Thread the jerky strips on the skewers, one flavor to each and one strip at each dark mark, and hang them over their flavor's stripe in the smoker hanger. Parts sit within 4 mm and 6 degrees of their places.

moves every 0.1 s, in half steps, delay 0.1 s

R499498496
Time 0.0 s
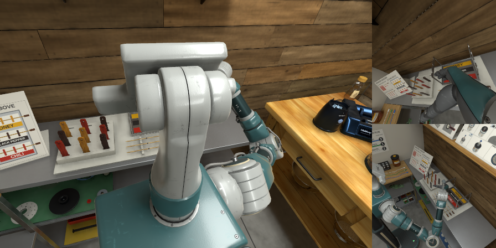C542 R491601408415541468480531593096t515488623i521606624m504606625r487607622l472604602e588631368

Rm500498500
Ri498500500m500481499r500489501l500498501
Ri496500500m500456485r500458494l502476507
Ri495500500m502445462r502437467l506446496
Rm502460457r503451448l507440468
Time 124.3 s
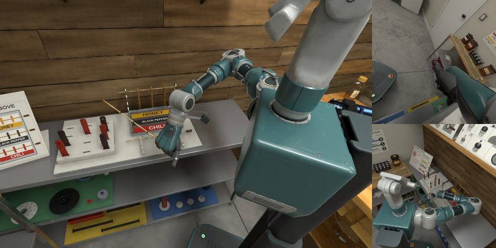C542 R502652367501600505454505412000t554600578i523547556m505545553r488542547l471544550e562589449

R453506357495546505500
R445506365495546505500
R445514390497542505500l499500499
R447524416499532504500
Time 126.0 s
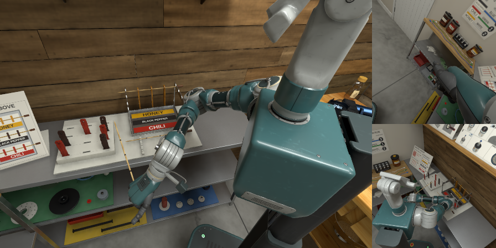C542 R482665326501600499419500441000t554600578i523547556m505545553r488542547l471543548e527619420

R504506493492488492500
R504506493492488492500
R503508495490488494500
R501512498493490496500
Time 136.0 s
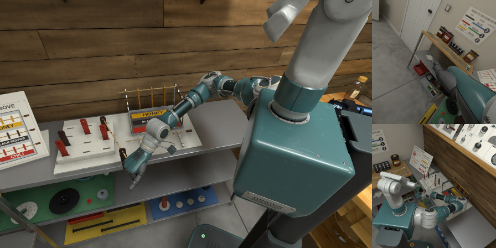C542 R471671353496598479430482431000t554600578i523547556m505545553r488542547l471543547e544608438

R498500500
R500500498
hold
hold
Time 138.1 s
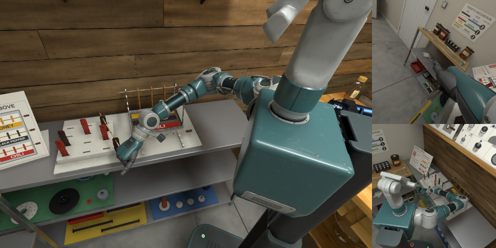C542 R460672368495598480430482431000t554600578i523547556m505545553r488542547l471543547e543605439

hold
hold
R501498498
R501496498
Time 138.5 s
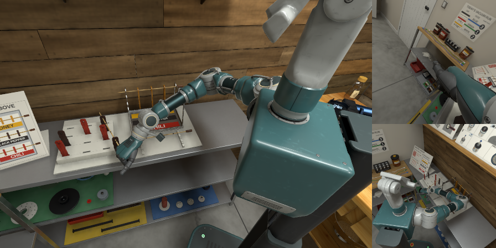C542 R460672369495598480430482431000t554600578i523547556m505545553r488542547l471543547e543605439

R501494496
R503492495
R503486495
R501480498502500501500
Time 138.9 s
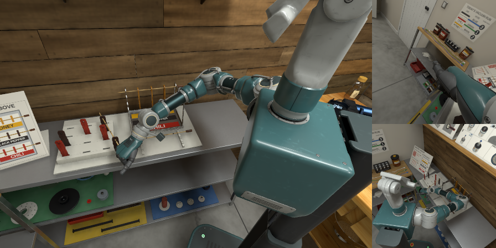C542 R460671368495598480430483431000t554600578i523547556m505545553r488542547l471543547e543604439

R501476498
R501476498505500503500
R500476498507500504500e498478507
R500474500508500506500
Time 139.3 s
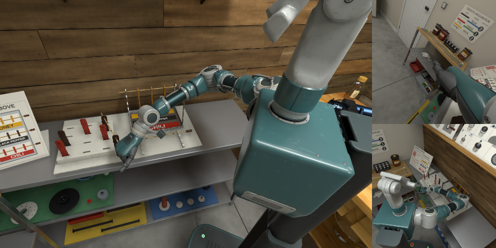C542 R460666369494598482430483431000t554600578i523547556m505545553r488542547l471543547e543602440

R499474502510500506500
R500476502510500506500
R500482500507500504500
R500488500505500503500l500501499
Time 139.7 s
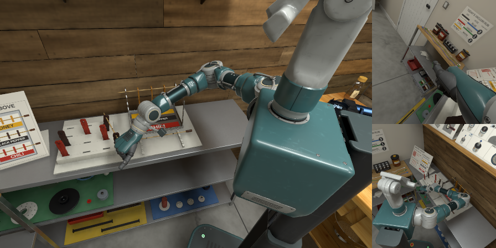C542 R459662370490599488431484430000t554600578i523547556m505545553r488542547l471543547e543598441

hold
hold
hold
hold
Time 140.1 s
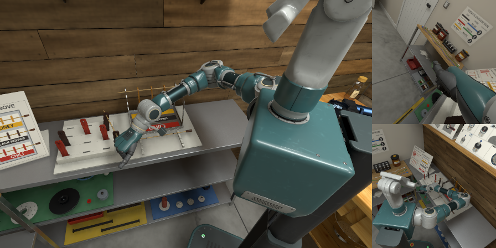C542 R459661370489599489431485430000t554600578i523547556m505545553r488542547l471543547e543597441

hold
R501500496503500503500
R501502496506500507500
R501506498511500510500
R500508500513500513500
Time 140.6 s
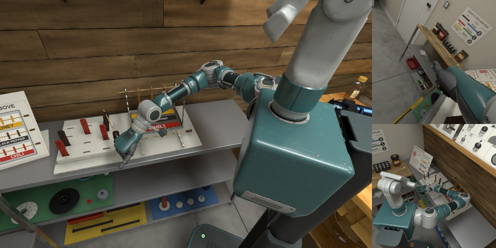C542 R459661370487599491431484429000t554600578i523547556m505545553r488542547l471543547e543598441

R498510500514500515500
R496510501514500515500
R496508501511500512500
R498504499508500508500
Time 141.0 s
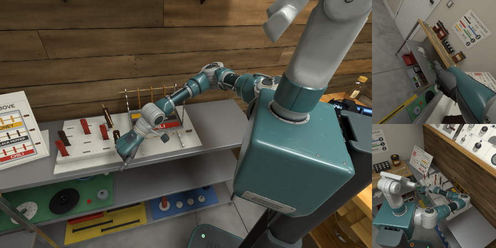C542 R458663371478598500433484428000t554600578i523547556m505545553r488542547l471543547e544600441

R500502498
hold
hold
hold
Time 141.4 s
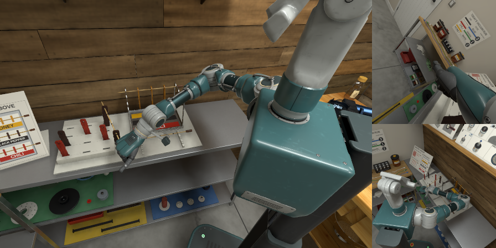C542 R457664371475597503433485427000t554600578i523547556m505545553r488542547l471543547e545601441

R502492500
R504484499
R506472501502498500500
R509460502502496500500
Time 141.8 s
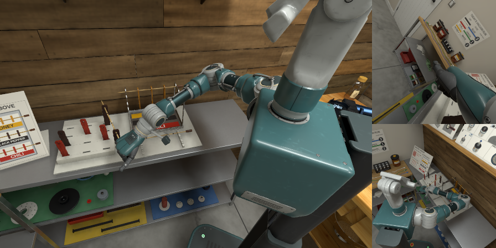C542 R457662372475597503433485427000t554600578i523547556m505545553r488542547l471543547e545600441

R511444503502494501500
R515434504502494501500
R518432498500494500500
R522440489502494500500e507464511
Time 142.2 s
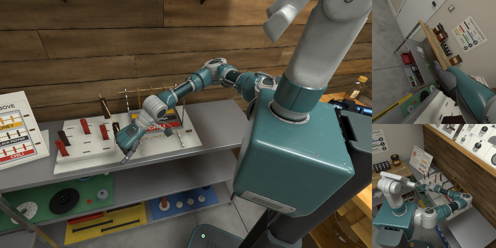C542 R459652373474597503436485425000t554600578i523547556m505545553r488542547l471543547e547595444

R526456473502494500500
R533472457502494500500
R538486444500494502500
R539494433502494501500
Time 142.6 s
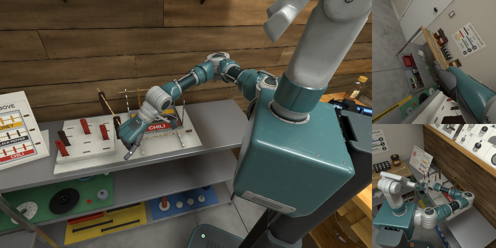C542 R464643368474597502439485422000t554600578i523547556m505545553r488542547l471543547e547590445

R541498430502494500500
R540496429502494500500
R541498432500492500500
R543498438500492502500
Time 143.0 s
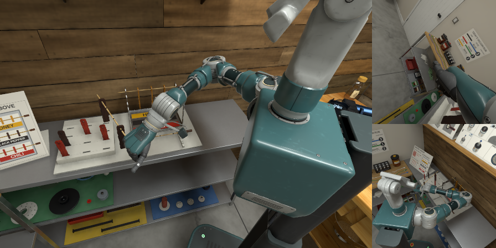C542 R472642355474596502442486420000t554600578i523547556m505545553r488542547l471543547e543594442

R548502453502490501500
R552504469504486499500
R558508492505480497500e517482512
R561512516507476496500
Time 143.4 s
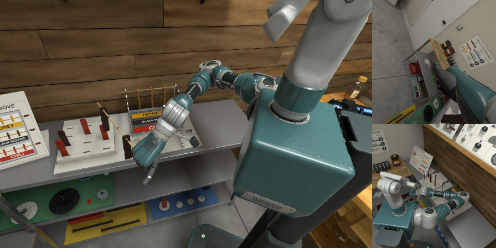C542 R481642345473596501448486415000t554600578i523547556m505545553r488542547l471543547e540597440

R564514542509472496500
R565516563509468496500
R562516578511464495500
R558514585511464495500
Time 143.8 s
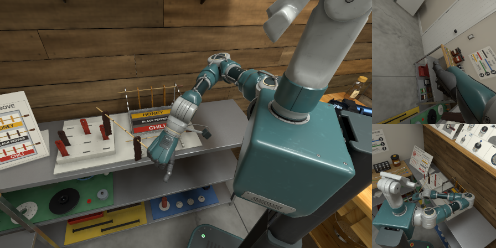C542 R494645353476597502465493406000t554600578i523547556m505545553r488542547l471543547e552590446

R550512589511464495500
R543510592511464493500
R536508596511464493500
R532504599511464493500
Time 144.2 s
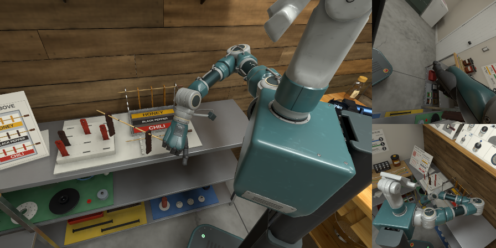C542 R505647371478598503490501401000t554600578i523547556m505545553r488542547l471543547e571582451

R531504604511464495500
R534502607513466495500
R541504609513470495500
R546504614513472495500
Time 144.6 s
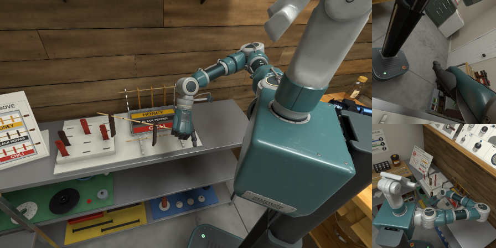C542 R512648393480598505515508401000t554600578i523547556m505545553r488542547l471543547e583579450

R555506618513474495500
R564506620513474495500
R574508620513476495500
R579508623514478497500
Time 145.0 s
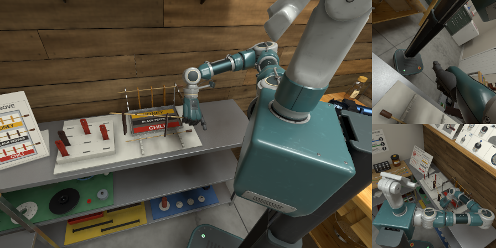C542 R523650417482598509533515407000t554600578i523547556m505545553r488542547l471543547e596577448

R581506620516480496500
R575504614514482497500
R562504596512484497500
R550502578510486498500
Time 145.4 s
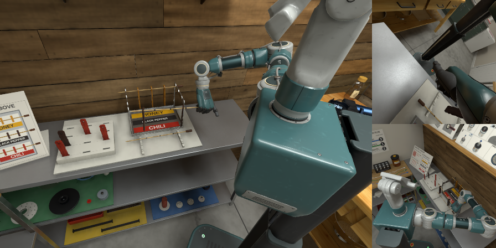C542 R539651441482597515547521414000t554600578i523547556m505545553r488542547l471543547e608574444

R534500554508490498500
R522500532505496497500
R509500512
R503498503502500500500
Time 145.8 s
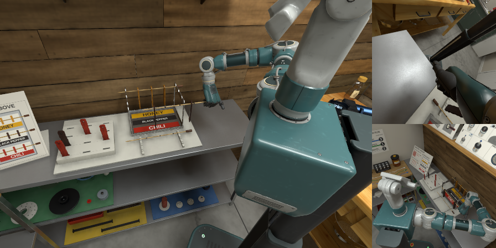C542 R547652453483597518553524419000t554600578i523547556m505545553r488542547l471543547e612573443

hold
hold
R500500500
R497502503
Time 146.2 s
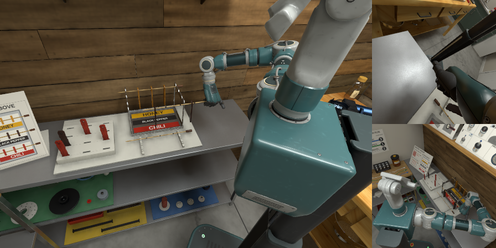C542 R547652454483597518553525419000t554600578i523547556m505545553r488542547l471543547e612573443

R494506510
R491510514
R489510523
R485506532500500502500
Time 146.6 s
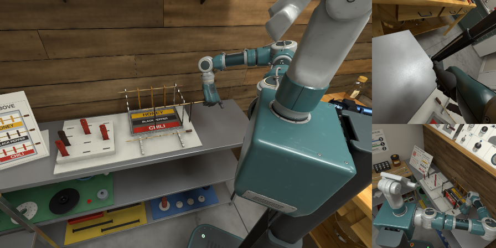C542 R546653456483597518553525419000t554600578i523547556m505545553r488542547l471543547e610573444

R483502541
R484500545
R483498533
R481498517
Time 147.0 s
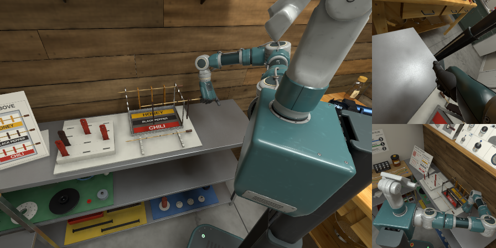C542 R543654465483597518553525419000t554600578i523547556m505545553r488542547l471543547e605575446

R480498503
R481498496
R482498492
R484498492
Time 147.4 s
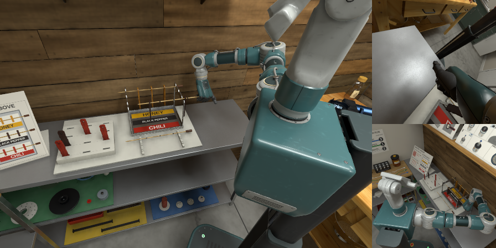C542 R539654467483597518553525419000t554600578i523547556m505545553r488542547l471543547e601576447

R488498495
R493498496
hold
hold
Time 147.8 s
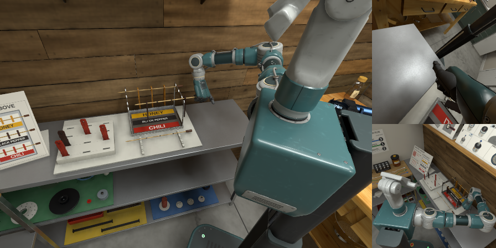C542 R536654466483597518553525419000t554600578i523547556m505545553r488542547l471543547e599577448

hold
R503498495
R505498495
R509498494
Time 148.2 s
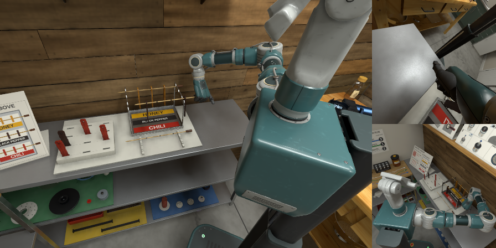C542 R536654466482597518553525419000t554600578i523547556m505545553r488542547l471543547e599577448

R512498489
R519498475
R526498461498502500500
R536498460
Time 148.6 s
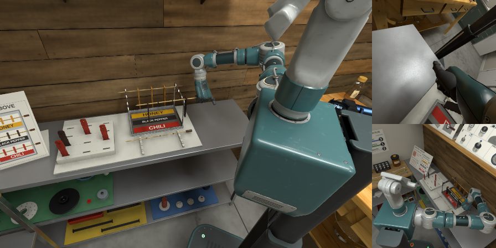C542 R538654464482597518553525419000t554600578i523547556m505545553r488542547l471543547e601576447

R545500466
R557500482500504500500
R567500496
R573498505500506500500
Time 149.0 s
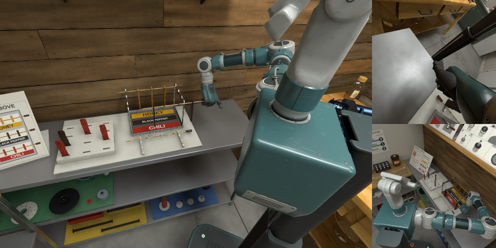C542 R547654458483597518552525418000t554600578i523547556m505545553r488542547l471543547e610573443

R575498504e555484470
R573498505500506500500
R571498505498506500500
R573500505498506500500
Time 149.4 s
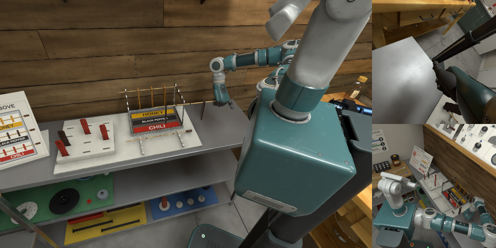C542 R562654459483597519549525416000t554600578i523547556m505545553r488542547l471543547e621569437

R573500505500504500500
R571498505502504500500
R571498505500506500500
R567498506500506500500e534492469
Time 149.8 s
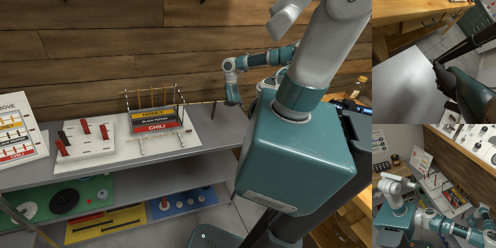C542 R577654461484597520546525415000t554600578i523547556m505545553r488542547l471543547e629565431

R562500510500504500500
R539500517500502500500
R519498526500502500500
R498498533
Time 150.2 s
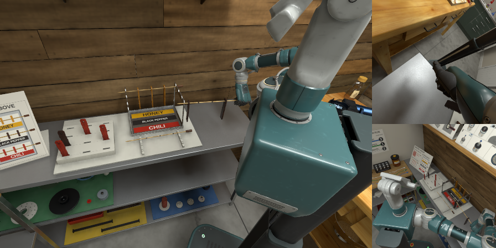C542 R589654463485597520543525413000t554600578i523547556m505545553r488542547l471543547e634564426

R488498536
R479500532
R473498525500498500500
R466498514500496500500
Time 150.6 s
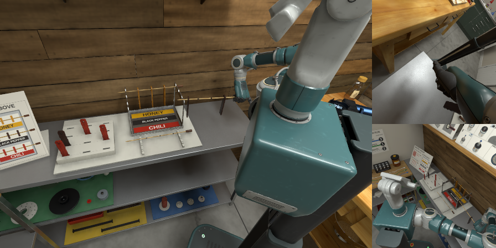C542 R588654470485597520543524413000t554600578i523547556m505545553r488542547l471543547e631565429

R460498506502494500500
R455498501502494501500
R450498498500494502500
R448498496
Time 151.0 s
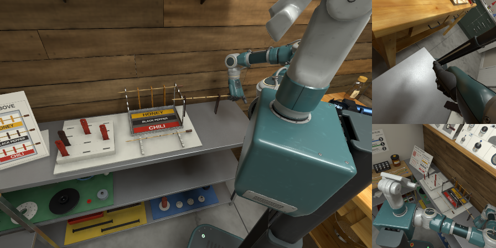C542 R580654473484597520546525415000t554600578i523547556m505545553r488542547l471543547e626567433

R445500495500496500500
R445500495500494500500
R447498494500494500500
R450498496500494500500
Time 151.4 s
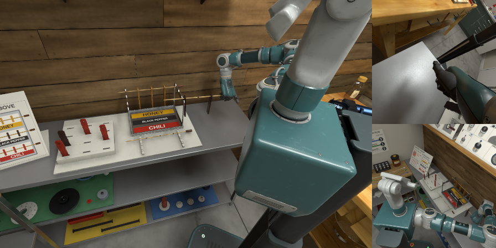C542 R569654472483597519549525416000t554600578i523547556m505545553r488542547l471543547e620569438

R447498494
R449498494500496502500
R453498495500496502500
R466498494
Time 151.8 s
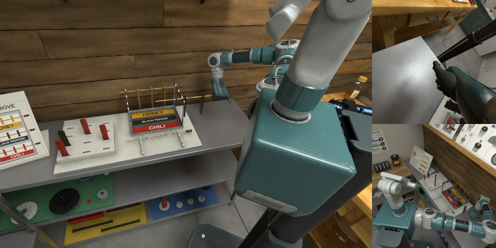C542 R558654472483597518552525418000t554600578i523547556m505545553r488542547l471543547e613572442

R478498495500498500500
R490498494
R497498495
hold
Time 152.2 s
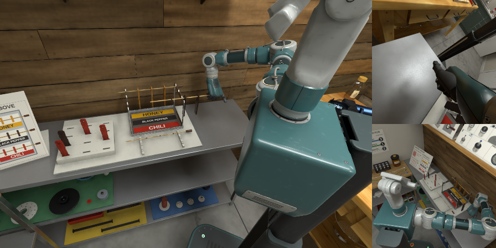C542 R553654471483597518553525419000t554600578i523547556m505545553r488542547l471543547e610573443

hold
hold
hold
hold
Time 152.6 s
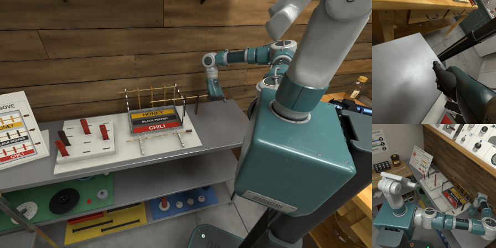C542 R553654471482597518553525419000t554600578i523547556m505545553r488542547l471543547e610573443

R505498495
R510498491
R515498484
R520496471
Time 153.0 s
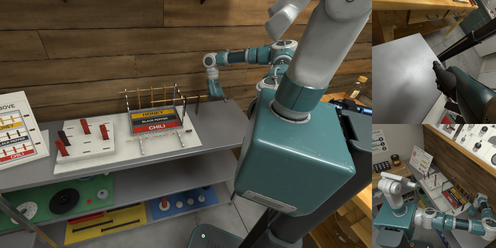C542 R554654470482597518553525419000t554600578i523547556m505545553r488542547l471543547e611573443

R520494454
R512492446498502500500
R494490442496504499500
R468490438494506499500
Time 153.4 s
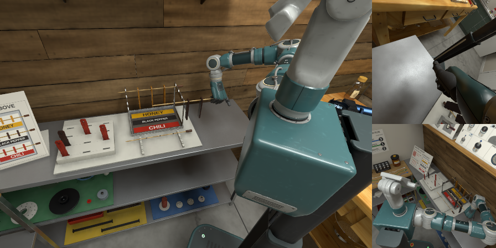C542 R556653462483597518552524418000t554600578i523547556m505545553r488542547l471543547e616571440

R447490435493508498500
R436488431491508498500
R434486432489508498500
R434486432489510498500
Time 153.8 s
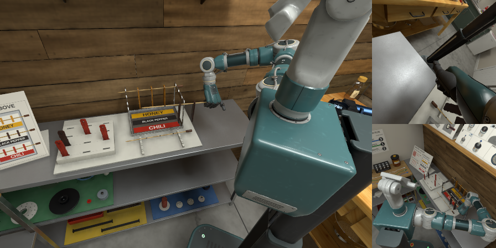C542 R546651449485598514548519415000t554600578i523547556m505545553r488542547l471543547e612572442

R434486432491510498500
R435488427491512498500
R436488421491514498500
R437490410492518500500
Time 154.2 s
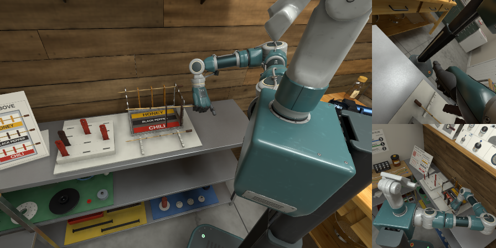C542 R532649434488599509541513410000t554600578i523547556m505545553r488542547l471543547e602575446

R437494400492522500500
R435498386492528500500e444510514
R433500374492532502500
R426502364494538501500
